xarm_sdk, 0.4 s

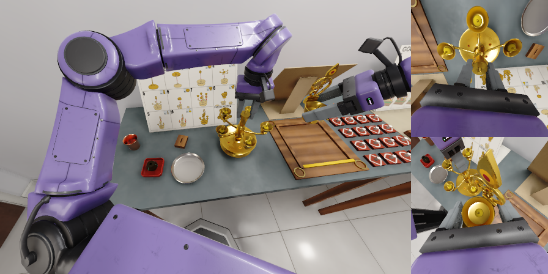R 507 -170 241, 16 63 -76, 97 -24 0, 75. L 496 2 181, 0 0 -100, -17 99 0, 33. Base. Head 18 52. Camera 122 23 498, 59 19 -79, 31 -95 0
right.set_servo_cartesian([507.0, -170.0, 241.1, 180.0, -40.3, 76.0])
right.set_gripper_position(680)
left.set_servo_cartesian([496.0, 1.8, 181.1, -180.0, 0.1, -170.3])
left.set_gripper_position(297)
base.move(0.0, 0.0, 0.0)
head.move(17.9, 51.9)

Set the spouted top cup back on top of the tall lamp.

right.set_servo_cartesian([506.6, -170.1, 242.1, 179.9, -40.3, 76.1])
right.set_gripper_position(591)
left.set_servo_cartesian([495.2, 1.3, 180.9, -180.0, 0.1, -170.6])
left.set_gripper_position(539)
base.move(-0.1, 0.0, 0.0)
head.move(18.0, 51.7)
